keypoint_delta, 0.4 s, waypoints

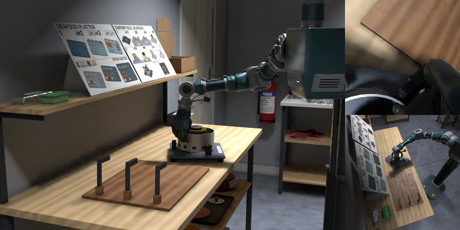R 65 472 1888, 15 91 38, -39 41 -82, 0, tips 15 37 123, 19 53 125, 4 52 125, -11 45 120, -28 49 109. Base. Camera 1390, 0 19 98, 100 0 0

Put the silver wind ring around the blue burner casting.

R500514499501499503501499503t502518493i501486494m501494497r500500500l500501500 B500500500
